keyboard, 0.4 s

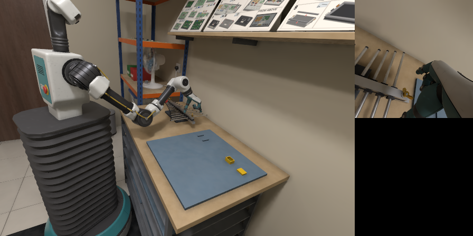R 140 415 1018, 0 100 1, 96 0 27, 71, tips 15 -11 123, 15 106 123, 6 44 74, -10 40 66, -21 39 59. Base. Camera 542, 4 42 91, 100 -9 0

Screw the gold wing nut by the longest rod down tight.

> a1 r1 s5 q12 x24 thumb 0 16 1 index 0 -19 2
